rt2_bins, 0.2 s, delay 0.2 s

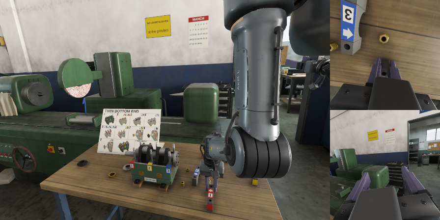R 535 -207 1333, 97 16 19, 14 -98 10, 80. L 278 260 827, 0 1 -100, -27 -96 -1, 22. Base. Camera -355 419 1370, 96 3 -28, 2 -100 -5

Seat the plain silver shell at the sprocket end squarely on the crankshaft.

0 128 128 128 128 128 128 38 128 129 128 128 128 128 158 128 128 128
